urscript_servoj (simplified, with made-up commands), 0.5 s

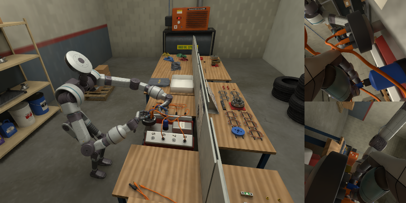R joints 46 22 -22 107 -85 52 49, 717 35 174, 77 61 -17, -59 79 16, 7, tips 20 43 153, 35 71 155, 9 71 154. L joints 98 27 -89 45 -7 81 -2, 894 55 171, 44 -88 -18, 87 47 -14, 4, tips 19 -46 153, 31 -71 155, 7 -71 155. Torso joints 458. Base. Camera 1047 -1280 1148, -18 84 -52, 98 18 -4
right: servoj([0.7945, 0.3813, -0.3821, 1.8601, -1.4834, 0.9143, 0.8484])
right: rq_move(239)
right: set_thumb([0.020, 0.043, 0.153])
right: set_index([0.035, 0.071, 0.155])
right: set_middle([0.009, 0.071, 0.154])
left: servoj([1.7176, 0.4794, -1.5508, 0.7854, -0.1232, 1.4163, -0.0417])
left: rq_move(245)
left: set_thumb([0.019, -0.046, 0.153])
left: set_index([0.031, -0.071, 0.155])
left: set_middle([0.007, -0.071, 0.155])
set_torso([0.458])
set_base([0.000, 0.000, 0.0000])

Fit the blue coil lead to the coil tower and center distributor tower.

right: servoj([0.8000, 0.3798, -0.3834, 1.8483, -1.4808, 0.9191, 0.8453])
right: rq_move(255)
right: set_thumb([0.023, 0.064, 0.146])
right: set_index([0.032, 0.059, 0.151])
right: set_middle([0.008, 0.061, 0.150])
left: servoj([1.7032, 0.4442, -1.5489, 0.7163, -0.1276, 1.4461, -0.0597])
left: rq_move(255)
left: set_thumb([0.027, -0.086, 0.134])
left: set_index([0.029, -0.049, 0.146])
left: set_middle([0.007, -0.049, 0.144])
